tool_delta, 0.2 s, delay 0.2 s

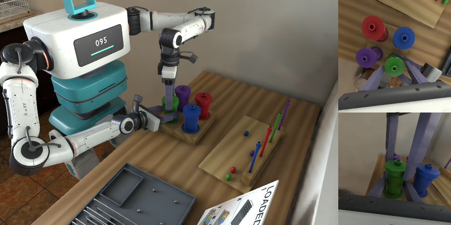R 13 654 840, 66 31 69, 72 0 -69, 56. L 8 596 834, 0 100 0, -12 0 -99, 78. Base. Camera 1578, 0 62 79, 100 -1 0

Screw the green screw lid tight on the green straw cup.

R500500500500500500490 L500500500500500415500 B500500500
